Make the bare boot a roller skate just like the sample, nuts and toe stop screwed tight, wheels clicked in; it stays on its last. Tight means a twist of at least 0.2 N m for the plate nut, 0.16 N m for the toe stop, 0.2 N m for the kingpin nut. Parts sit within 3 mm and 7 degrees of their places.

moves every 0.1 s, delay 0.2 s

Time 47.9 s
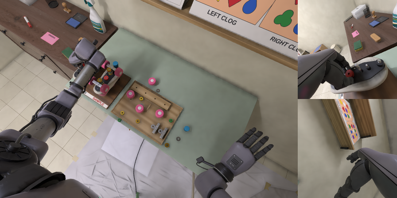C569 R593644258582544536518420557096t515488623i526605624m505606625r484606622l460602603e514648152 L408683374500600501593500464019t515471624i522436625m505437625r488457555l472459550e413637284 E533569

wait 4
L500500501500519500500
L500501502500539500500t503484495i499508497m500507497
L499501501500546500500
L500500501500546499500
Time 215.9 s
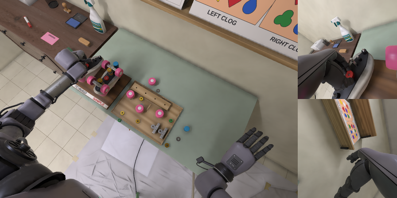C569 R593644258582544536518420557096t515488623i526605624m505606625r484606622l460602603e515648152 L410684374500600500517500401018t515472624i522439626m505441625r488459558l473461553e384626273 E533569

L500500499500516500500
L500500499500510500500r500499499l500499499
hold
hold
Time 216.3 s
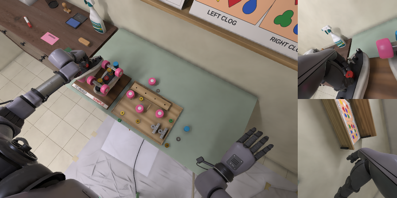C569 R593644258582544536518420557096t515488623i526605624m505606625r484606622l460602603e515648152 L410684374500600501496501400018t514472624i522439626m505441625r488458556l472460551e379621273 E533569

L500500499499498500500t504475491i499516494m500512494
L500500499499496500500t501491498i500506498m500504498
Lt500501500i500499500m500499500
hold
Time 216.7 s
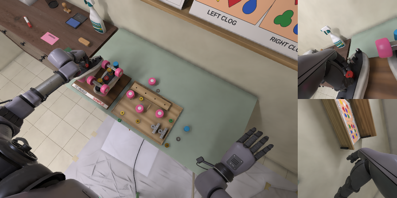C569 R593644259582544536518420557096t515488623i526605624m505606625r484606622l460602603e514648152 L410684374500600500498500400018t514473624i522439626m505441625r488457556l472460550e380621273 E533569

Lt500501500
Lt500501500i500500499m500500499
Lt500503500i500498500m500498500
Lt501505499i501492499m500491499r500501503l500501503
Lt501505500i501490499m500489499r500501505l500501504
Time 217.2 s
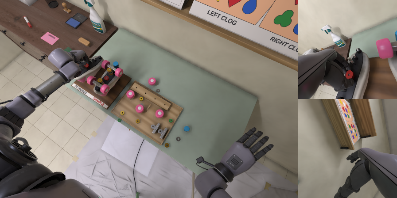C569 R594644258582544536518420557096t515488623i526605624m505606625r484606622l460602603e514648152 L410684374500600500499500400023t514475624i522436626m505438625r488457556l472460550e380621274 E533569

Lt501501500m500492500r500501505l500501504
L500499500t500498501i501492500m500498501r500501506l500501505
L500499499501499500500r500501505
L501498499501496500500i500501500r500501504l500501504
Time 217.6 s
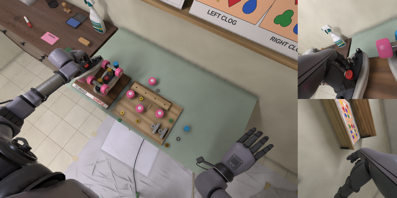C569 R594644259582544536518420557096t515488623i526605624m505606625r484606622l460602603e514648152 L410684373500600500499500400036t515478624i523427625m505428625r488459562l473461555e379621274 E533569

L501497499500490500500i500504501
L500497500500485500500
L500499500500480500500
L500501500500476500500
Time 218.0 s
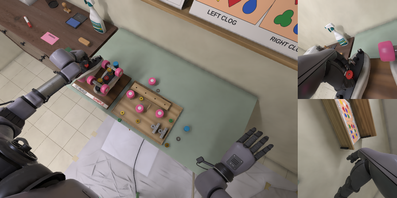C569 R594644259582544536518420557096t515488623i526605624m505606625r484606622l460602603e514648152 L410683373500600501512500401033t515477625i523428626m505429626r489460565l473462559e381623273 E533569

L500502500500475500500
L500502500499475500500
L500502500499475501500
L500502500500476501500
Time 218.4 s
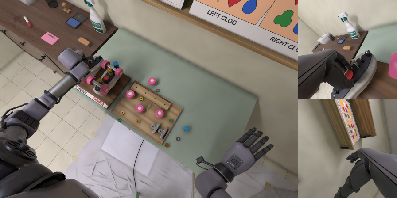C569 R593644258582544536518420557096t515488623i526605624m505606625r484606622l460602603e514648152 L410683373501600500548500412033t515477625i523429626m505429626r489460566l473462559e391631274 E533569

L500502500500475501500
L500502500500479500500
L501501501500488500500
hold
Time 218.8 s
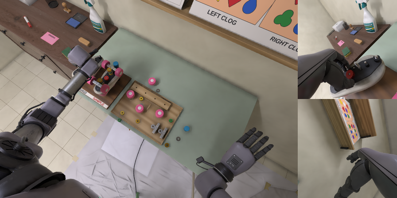C569 R594644258582544536518420557096t515488623i526605624m505606625r484606622l460602603e514648152 L410684373501600501576500434033t515477625i523429626m505429626r489460566l473462559e403637277 E533569

hold
hold
L499500500t500496500i500504500m500503500
L499500501t500494500i499506500m500506500
L499500501t500494500i499506500
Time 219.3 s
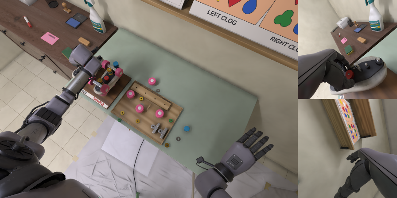C569 R594644258582544536518420557096t515488623i526605624m505606625r484606622l460602603e514648152 L410684373500600501577500437033t515477625i523429626m505429626r489460566l473462559e404637278 E533569

L500500500500499500500t500499500i499507500m500506500
Li499507500m500506500
Li500502499m500506499
Li500501499m500506499
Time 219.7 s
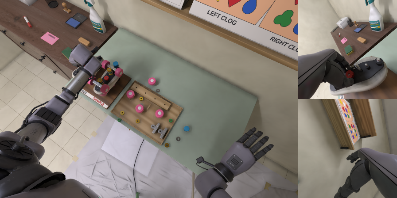C569 R594644258582544536518420557096t515488623i526605624m505606625r484606622l460602603e514648152 L409684373500600501578500437022t514473625i522436626m505436626r489460566l473462559e404637278 E533569

L500501500500502500500t501496499i500504499m500501499
L500500500499508500500t502483496i499511498m500506498r500500499l500500499
L501500500499514500500t503473491i499516495m500510495r500500497l500500497
L501501500500516500500t502472490i499516494m500512494
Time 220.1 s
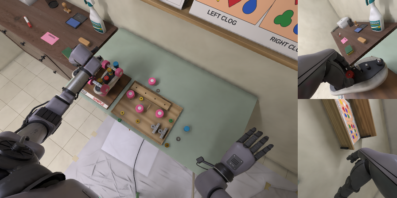C569 R594644258582544536518420557096t515488623i526605624m505606625r484606622l460602603e515648152 L409684373500600500576500435020t515474625i522438626m505440625r489460566l473462559e403636278 E533569

L501501500500516500500t503472490i499517494r500500497
L501500499500517500500t503472490i499518494m500512495r500500497l500500498
L500500499500518500500t504471489l500500498
L500501499500517499500i498519493m500513494r500500497l500500498
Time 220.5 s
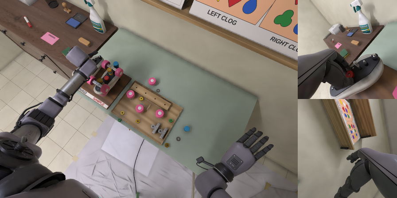C569 R593644258582544536518420557096t515488623i526605624m505606625r484606622l460602603e515648152 L409684374499600500558500419017t514472625i522438626m505441625r489460562l473462556e395634275 E533569

L501501499500517499500t504468487i498521492m500514493r500499497l500499498
L501500499500517500500t505465485i498522491m500516492l500499498
L501500499499517500500r500499498l500499498
L501500499499517499500r500499498l500499498
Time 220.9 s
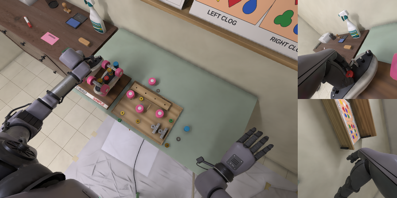C569 R593644259582544536518420557096t515488623i526605624m505606625r484606622l460602603e515648152 L409684373499600500535500406017t514471624i522438626m505441625r488459558l473461554e387629273 E533569

L501500499500517499500
L501500499500517500500
L501500499500516500500
L500500499500510499500
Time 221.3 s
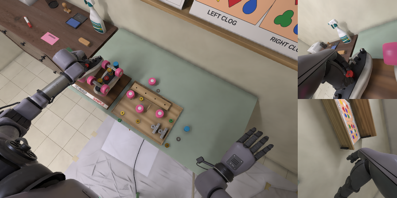C569 R593644258582544536518420557096t515488623i526605624m505606625r484606622l460602603e515648152 L410684373499600500510500400017t514471624i522438626m505441625r488458556l472460551e381623273 E533569

hold
hold
L501500499499498500500t503473490i499517494m500512494r500499500
L501500499499496500500t501490497i500506498m500504498r500499500
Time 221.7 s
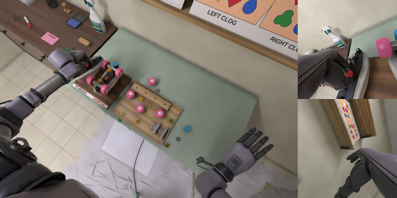C569 R594644259582544536518420557096t515488623i526605624m505606625r484606622l460602603e515648152 L410684373500600501497501400017t514471624i522438626m505441625r488458556l472460551e379621273 E533569

Lt500501500i500499500m500499500r500501500
L500500499r500501500
Lt501501500
Li500500499m500500499
